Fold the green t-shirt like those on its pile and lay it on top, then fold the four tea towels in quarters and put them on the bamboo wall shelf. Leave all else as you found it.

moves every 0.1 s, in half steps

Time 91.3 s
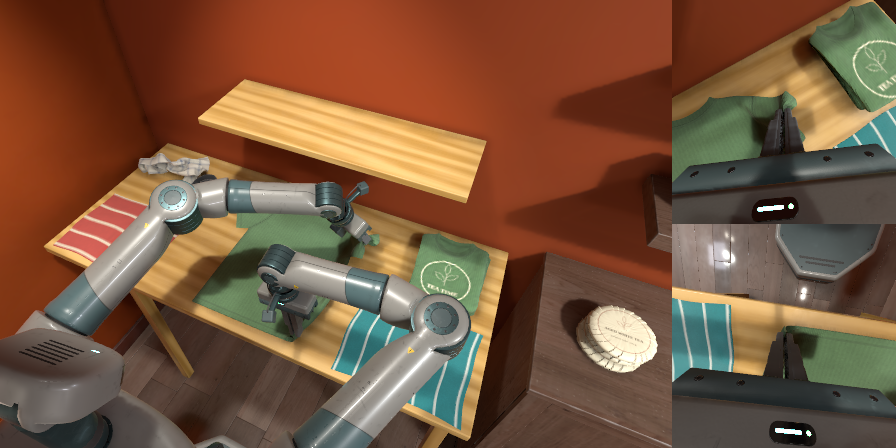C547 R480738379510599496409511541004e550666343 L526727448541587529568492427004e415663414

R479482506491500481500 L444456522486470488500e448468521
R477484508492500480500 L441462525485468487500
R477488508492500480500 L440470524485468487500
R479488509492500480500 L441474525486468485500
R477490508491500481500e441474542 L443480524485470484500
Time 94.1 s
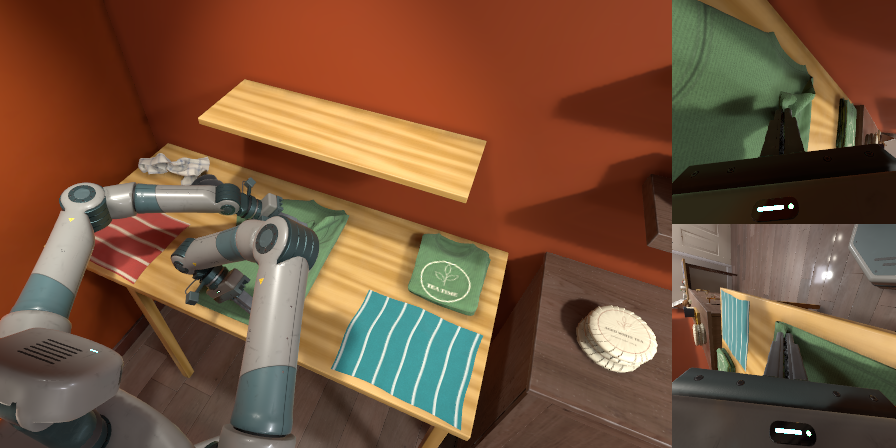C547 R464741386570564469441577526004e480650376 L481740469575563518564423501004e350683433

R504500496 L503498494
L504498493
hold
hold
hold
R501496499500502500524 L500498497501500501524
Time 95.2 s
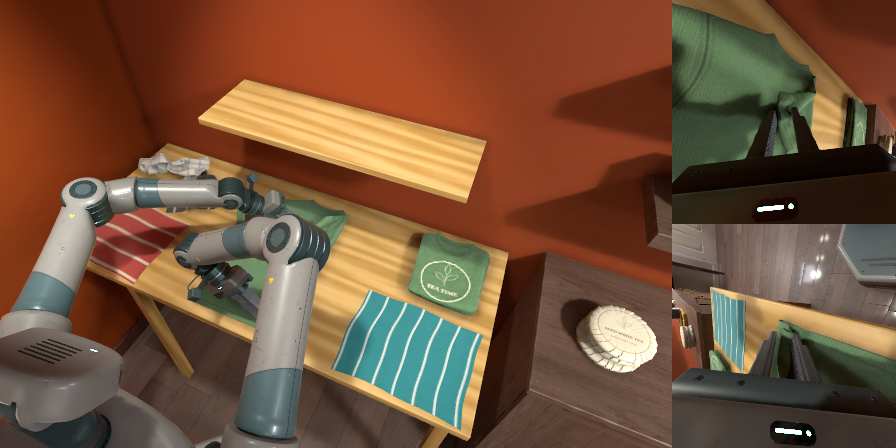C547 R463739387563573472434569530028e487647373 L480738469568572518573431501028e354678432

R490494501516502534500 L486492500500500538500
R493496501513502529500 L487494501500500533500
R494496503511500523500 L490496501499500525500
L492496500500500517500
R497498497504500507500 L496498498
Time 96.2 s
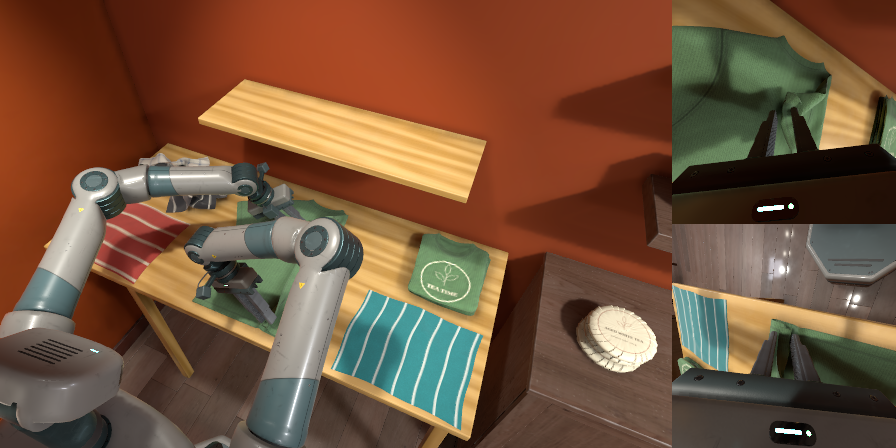C547 R462738388545587480421550536011e501643368 L477738469548586518587451501011e364669431

R514490492505500514500 L519478493514496515500
R519490488508500520500 L524476494519496520500
R523490489509500524500 L528474495523496525500
R524492488512500527500 L530478494526496528500
R522496488513500529500 L531484492526496530500
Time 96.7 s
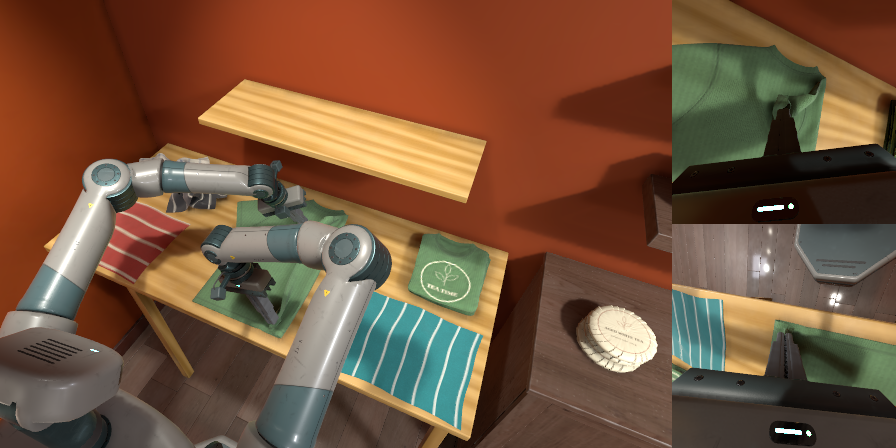C547 R466737386532593485415536539002e515642361 L482733469535588531593464497000e377660428

R519500488513498529500 L531492492525496532500e606466463
R516506491512498527500 L533502494520498530500
R513512493511500526500 L530514494515500527500
R510520493509500521500 L527524494511502523500
R506524495508500520500e555530470 L523532495506504521500
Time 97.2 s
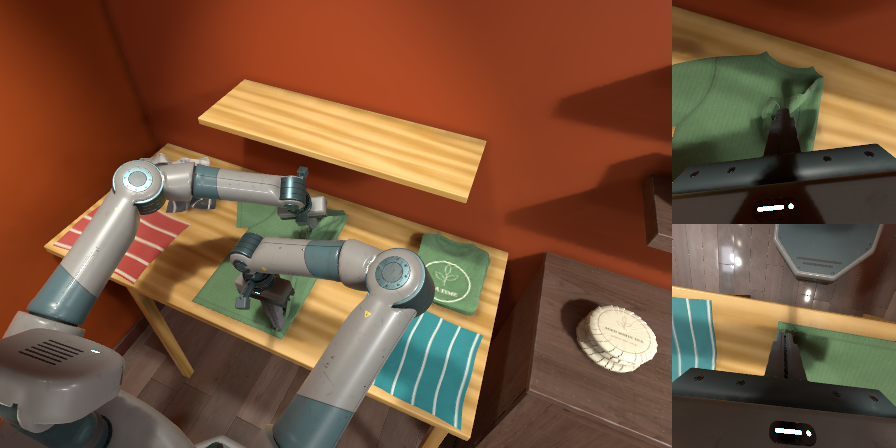C547 R469739384513599493410515540002e532646352 L489735468516589543599485495000e397656421

R500524497509500519500e547530474 L511532497504504521500
R494520500509500519500e543530476 L497530500501504521500
R486514505507500516500e527526488 L480524502501502516500
R477508508505500511500 L466514505501500510500
R473506512 L454506510
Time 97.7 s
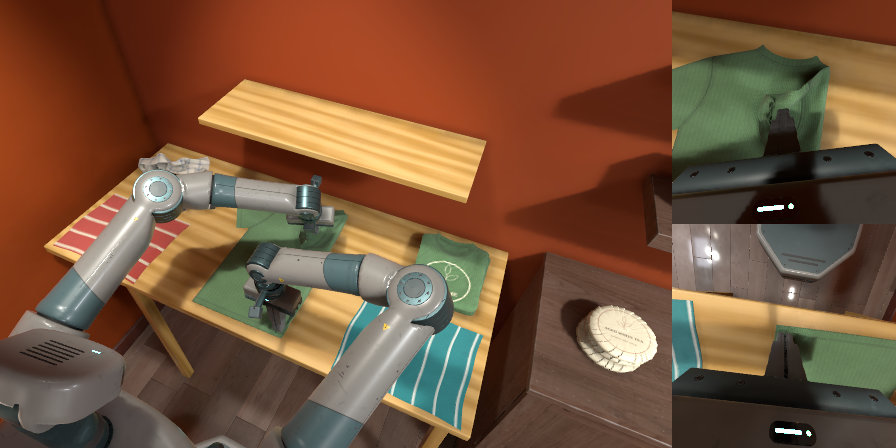C547 R469742384501600499409502541002e539651348 L489741468505590544600498492000e405660419

R470504512 L449502510500500503500
R470504512 L450500508
R471504511 L452500507
R471502511 L453500506e464492512
R474502511 L452498507
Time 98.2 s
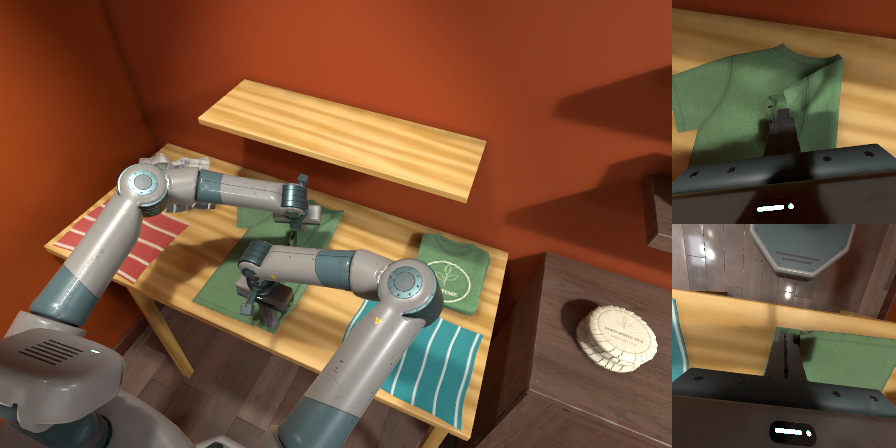C547 R463743387500600500409500541002e535651352 L478742470504590544600500492000e396658422

R473502509 L455498507
R473502509 L455498507
R471502511 L455498507
R471502511 L452498507500498500500
R471502511 L452498507
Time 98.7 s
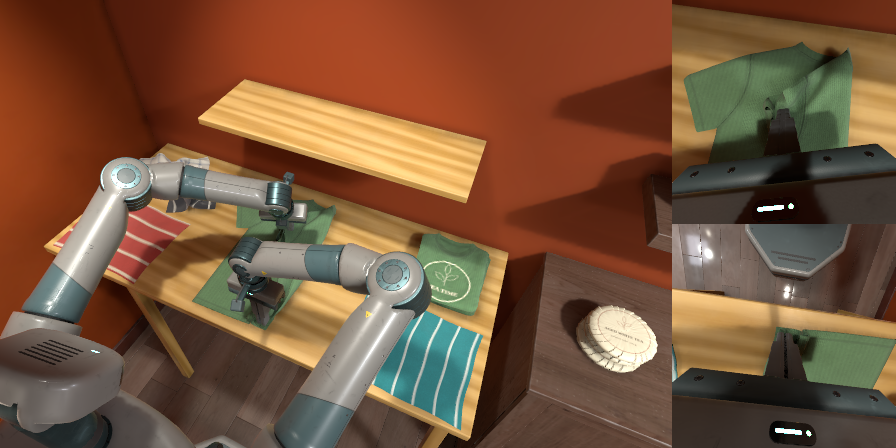C547 R458743389500600500409500541002e531651356 L470741472504590544600500492000e386656425

R471500511e477500519 L452496507
R471500511e478500518 L455496507
R474498511e475500518 L455494504
R477494511 L455490502500502500500
R480488511 L456486495499506501500e458486502
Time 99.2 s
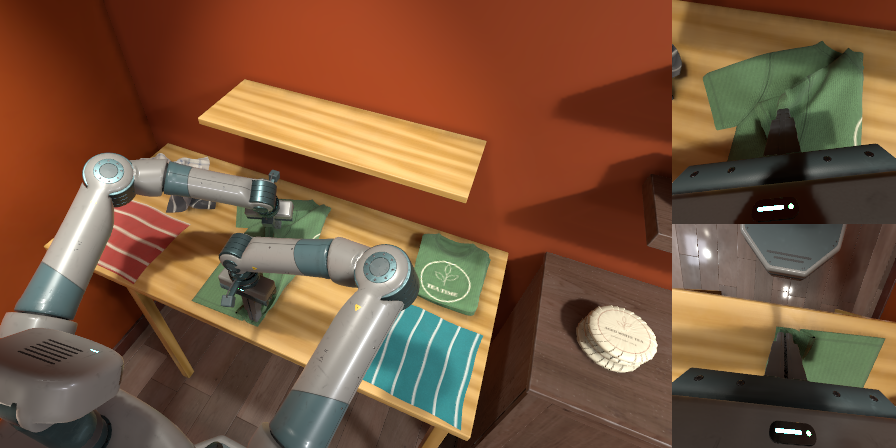C547 R452742392500600500409500541002e526651359 L459741473504590544600500493000e377654426

R483478511 L461478490497508500500
R486470511 L465472486496508501500
R491462511 L471466484496508501500
R494458508 L474466484496508501500
R498462507 L481470485497508500500
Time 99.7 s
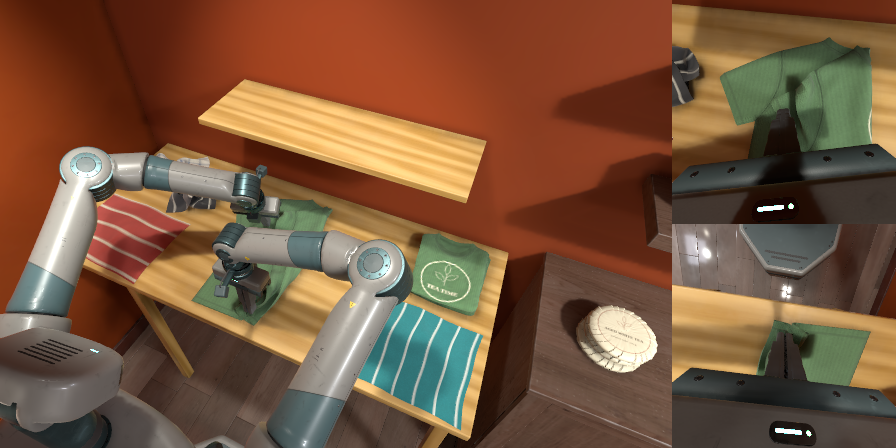C547 R449736395500600500409500541002e523648359 L451736471506591542599500487000e367650426

R497470506 L485474487497506500500
R500482503
hold
hold
hold
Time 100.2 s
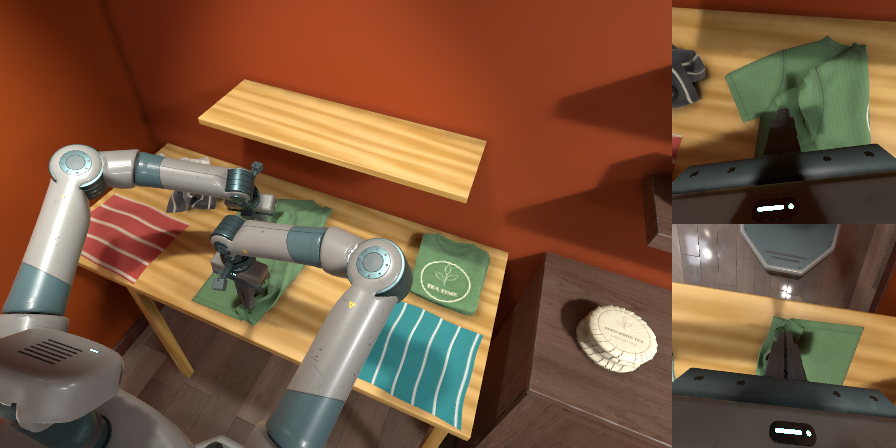C547 R449733396500600499409500541002e523646359 L449732470507591540599500484000e364649425

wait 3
L499498499
hold
hold
L499500496499496501528
L500502494496492501500
L502506490493484501500
L502510487490480501500
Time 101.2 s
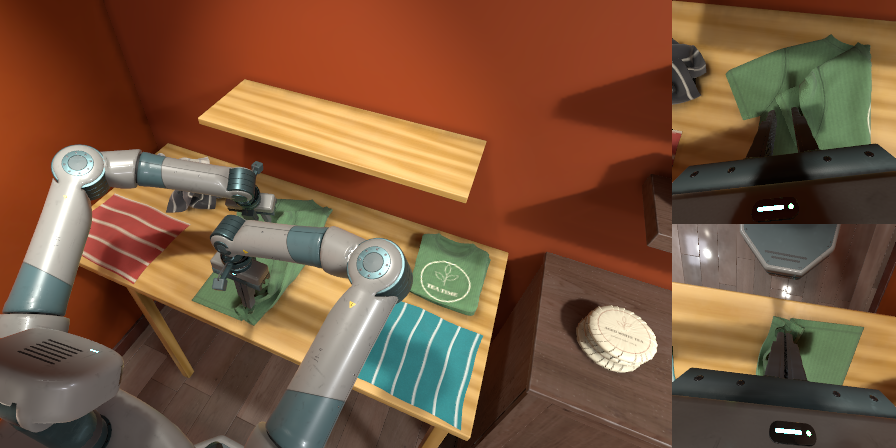C547 R449733396500600500409500541002e523646359 L449733469505592539599500488028e366649425

L503512486487476501500
L502514487487476501500e531510501
L502518490487476501500
L500522492487478501500
L502528493490484501500
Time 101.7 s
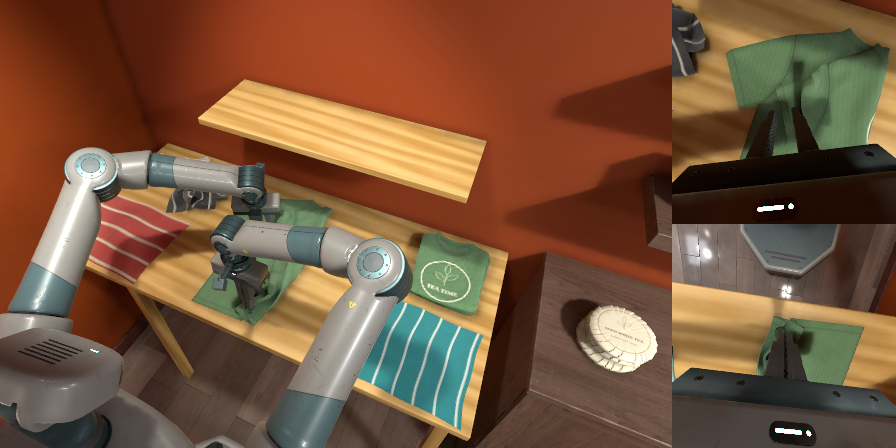C547 R449733396500600500409500541002e523646359 L450737467498595530600500506028e371651426

L500530494492492500500
L500526497496496498500
L500520497
hold
L500504497500500500500
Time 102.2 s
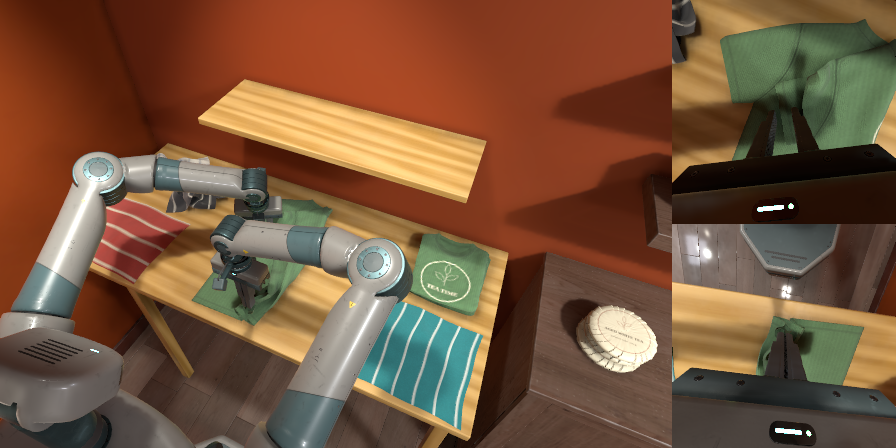C547 R449733396500600500409500541002e523646359 L450742467497596526599500510028e372655427

hold
hold
L500498497
L500498497500500500472
hold
hold
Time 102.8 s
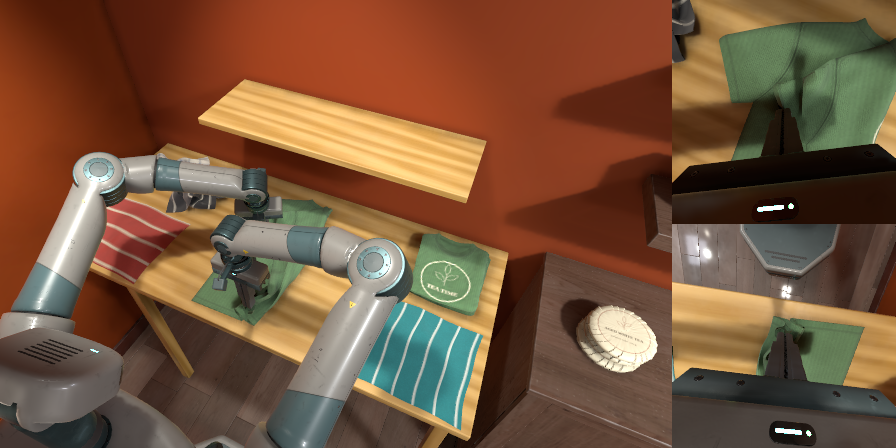C547 R449733396500600500409500541002e523646359 L450743467497597526599500510002e372655427

hold
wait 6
R500494497 L504482499506502500500
R502490496 L508466500510506502500
R506482492 L521442499517510500500e516464485
R512478489 L534426495523512501500
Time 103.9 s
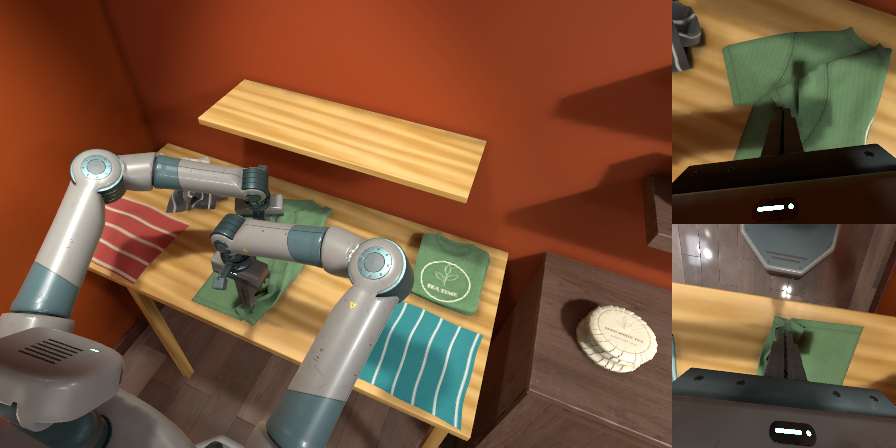C547 R450731395500600500409500541002e523646358 L452737467498595532600500506002e373652426

R517478486 L547418491525514501500
R522482485e518488481 L555420489525518501500
R527486482e522490479 L564428489521520499500
R532488481 L570434486518524499500
R535490478500500497500 L577440482514524498500
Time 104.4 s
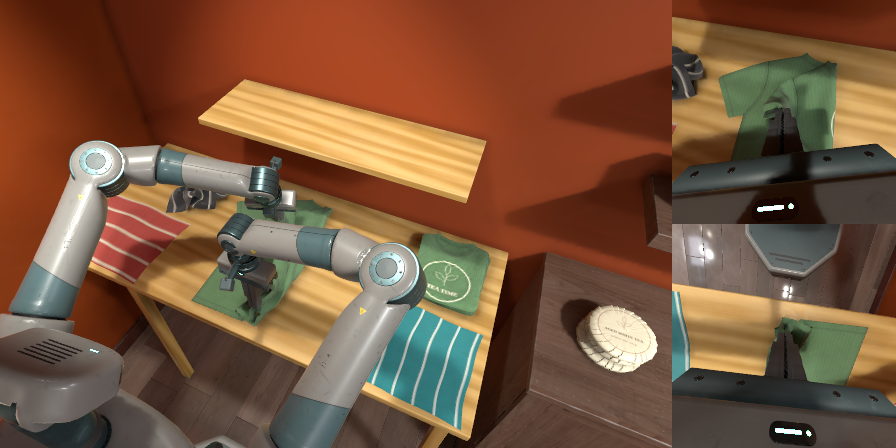C547 R454728393500600500409500541002e528643354 L463722465503589546600500494002e380642421

R539492477 L580446480511526497500e544484480
R540494476 L584452478509526497500e546490481
R543494476 L587458476507528496500e547494483
R543494473 L590468473506528497500
R545496474500502503500 L590478470506530500500
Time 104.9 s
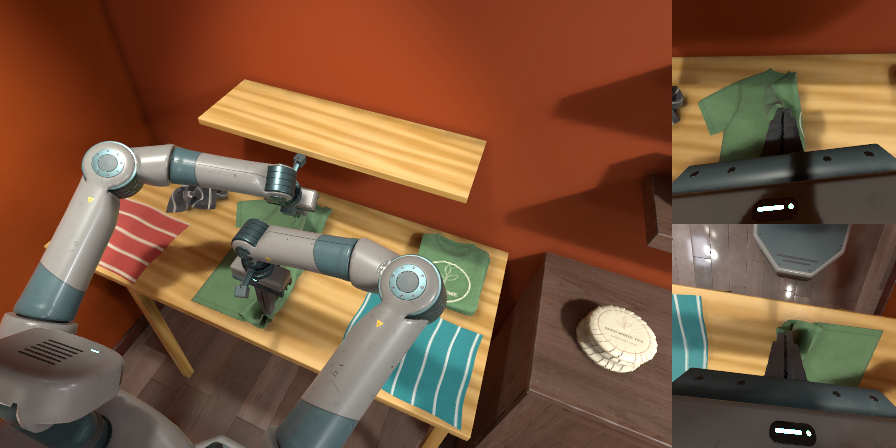C547 R464727387501600500409501541002e535643347 L484712460515585550596500472002e389639416

R545500474 L590490470504530502500
R545502474501500504500 L591498469506530503500
R543506476503500506500 L591502469506530503500e567522484
R543508476503500506500 L590504467504530504500e570522478
R543512476504500507500 L589506466504528507500
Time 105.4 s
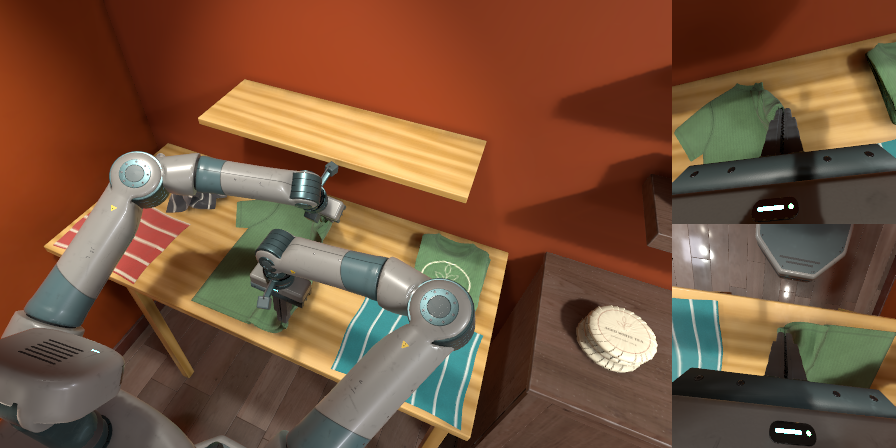C547 R473728383497600501409497541002e546646338 L502712455522584549589503454002e403642413

R542514477504500507500e554526446 L586510466504528507500
R542516477504500510500e551528443 L584512464505528509500
R540518479504500510500 L583518463507528510500
R539522480505500511500 L579528464507526510500
R537526481505500511500 L575538465507524510500
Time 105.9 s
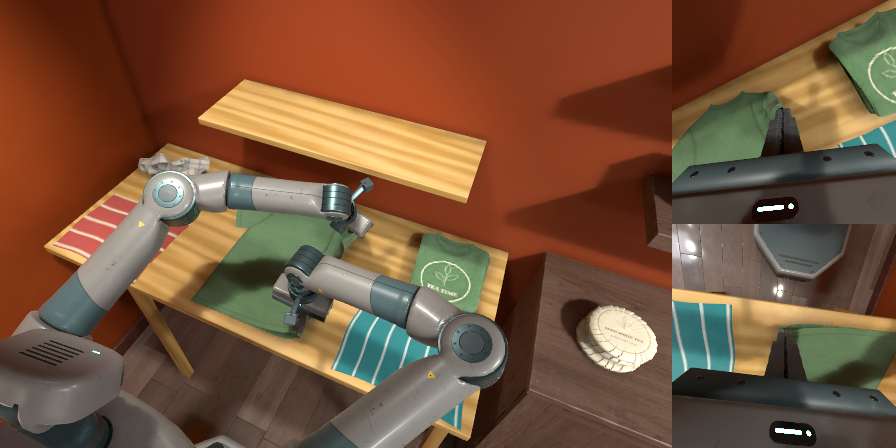C547 R483732378490599504409489541002e557652326 L521716447525585547577512437002e419649406

R534530481505500511500 L567548467507522510500
R532532484505500511500 L562554469507522510500e568550464
R524528488505500509500 L549550473507518507500
R517524489504500507500 L534540481505514506500
L519522488503510503500
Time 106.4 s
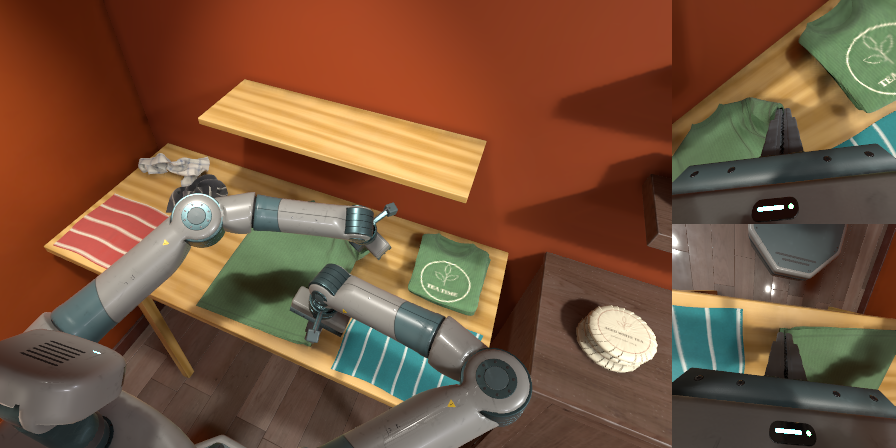C547 R490739375481598508411479540002e565661315 L534727441526585547565520427002e432659400

hold
R499500499
hold
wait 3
L496498498
R496496501 L494498500
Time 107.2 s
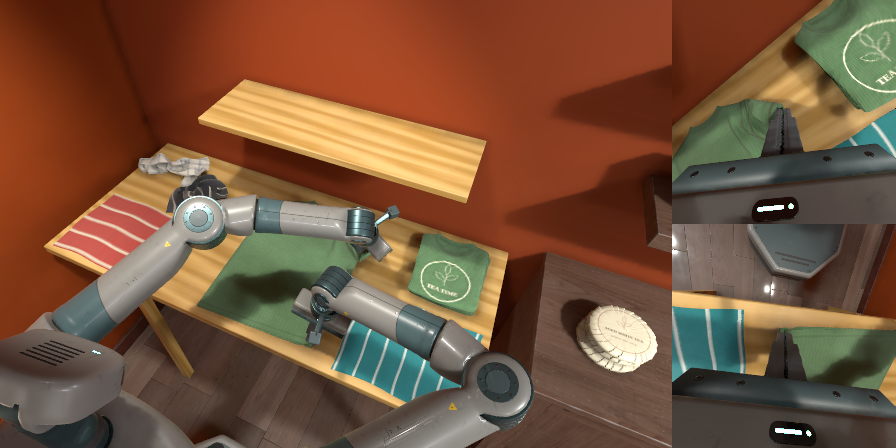C547 R490739375481598508411479540002e566662314 L535728441526585546564521426002e433660399

hold
hold
hold
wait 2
R494494500500500497500 L491484503499496499500
R491488503497500494500 L483472505497494494500
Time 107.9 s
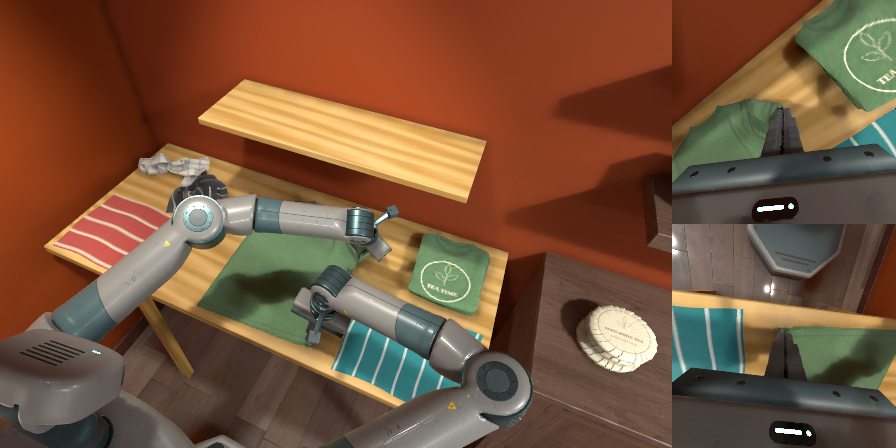C547 R490739375481598508411479540002e566662315 L534728441526585546564520426002e432660400

R486482505496500490500 L470454512495490491500
R481476507495500489500 L458444517493486487500
R476476506493500484500 L448442521492482486500
R474478508492500483500 L443448524489478483500e440462532
R471482511491500479500 L438456525486474483500
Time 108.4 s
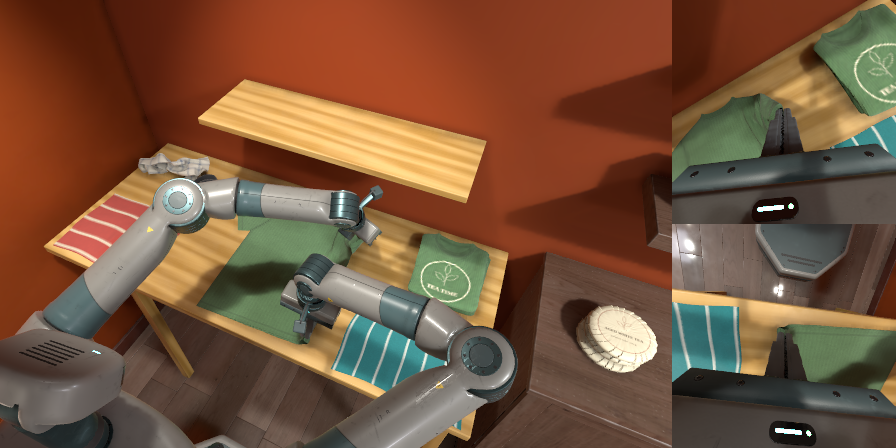C547 R486735377490599504409489541002e559655323 L526718445529584545573511433002e422652406

R473484512491500479500e440452568 L434462526485472481500
R473488512489500477500e434456570 L434470526486472480500
R471490511489500477500 L433474525485472478500
R471492511489500477500 L434480524485472478500
R473492509491500476500 L436484525485472478500
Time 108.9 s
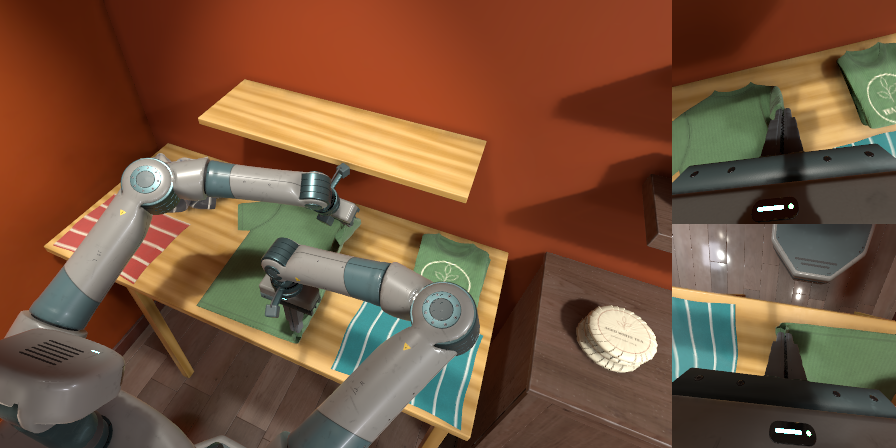C547 R480732379507600497409508541002e546646338 L512711451533584543586492450002e406646413

R474496511491498476500 L437492524485472478500
R476498509491498476500 L437500524485472478500e430500531
R476502509489498474500 L433510525485472478500e426502529
R474504508491498476500 L430516528485472478500
R474506508491496476500 L429522526485474478500
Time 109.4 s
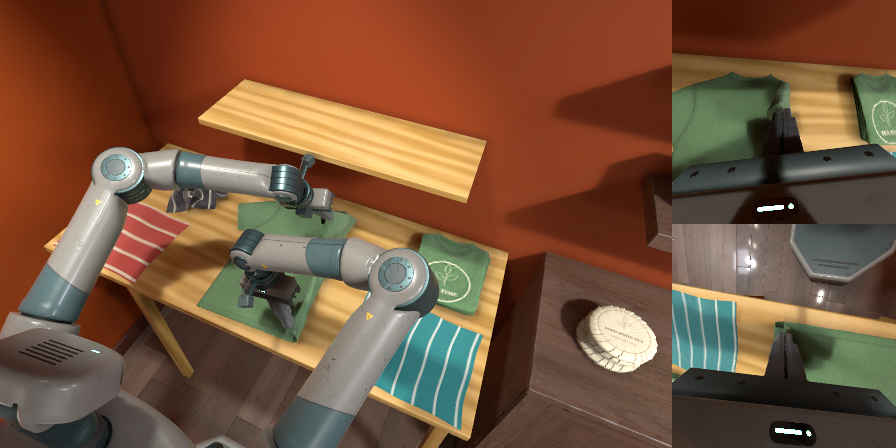C547 R475733381525596489412527539002e530642351 L499712456538583541592473470002e389645420

R477506508489496477500 L430528525485476478500
R477510508488496476500 L433534525485478476500
R479510506489498474500 L437538524484480474500
R479512506489496471500 L443542521482482473500e414544529
R481512507489496471500 L446546518480486473500
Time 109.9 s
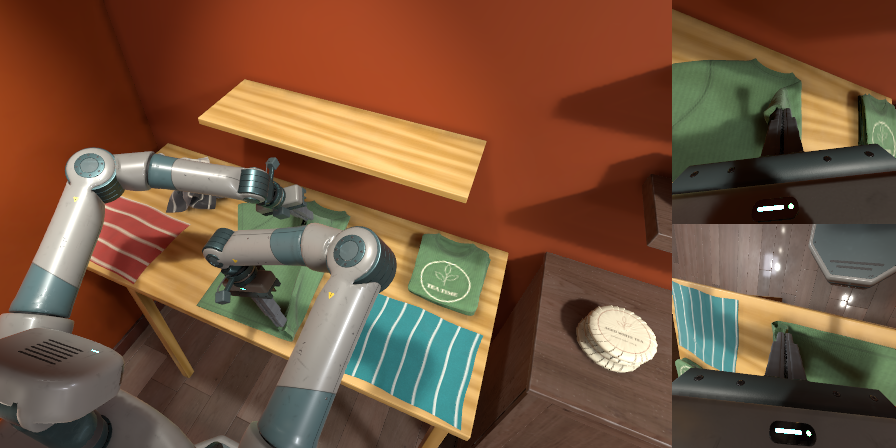C547 R470735383543589483418546534002e513642362 L485720462546580539588454490002e370652426

R483514505489498471500 L451550516481490471500
R484516504491498473500 L457558516480494470500
R487516501489498474500e420520537 L463562513481496471500
R489516503489498474500 L469564510481496471500
R493512501491498479500 L479554506484496477500
